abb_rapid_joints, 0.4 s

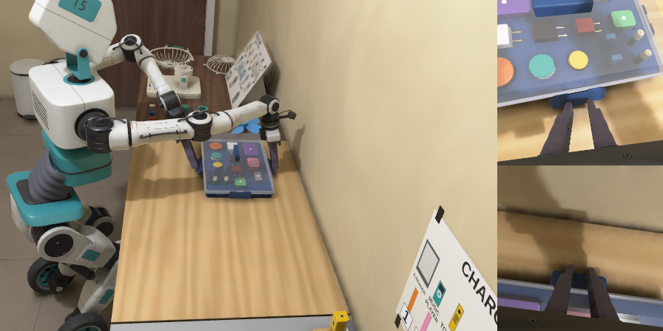R joints 91 19 -87 27 -99 83 36, 696 -330 39, 18 -10 -98, -47 -89 0, 24. L joints 109 -7 -109 90 -88 52 69, 421 -185 33, 25 -32 -91, -52 -84 16, 26. Torso joints 209. Base. Camera -403 -1572 1091, 52 66 -55, 82 -56 10
T_ROB_R: MoveAbsJ [91.1,19.4,-87.0,27.1,-99.5,82.8,35.7], vmax, fine, tool0;
T_ROB_R: g_MoveTo 24.4;
T_ROB_L: MoveAbsJ [109.1,-7.4,-109.1,89.8,-88.0,51.7,69.5], vmax, fine, tool0;
T_ROB_L: g_MoveTo 25.7;
Set_torso [209.0];
Set_base [0.0,0.0,0.0];

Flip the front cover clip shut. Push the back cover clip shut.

T_ROB_R: MoveAbsJ [90.3,19.1,-86.7,26.5,-98.6,83.9,35.3], vmax, fine, tool0;
T_ROB_L: MoveAbsJ [107.6,-8.3,-109.8,87.2,-88.2,51.2,68.1], vmax, fine, tool0;
Set_base [-0.1,-0.1,0.0];
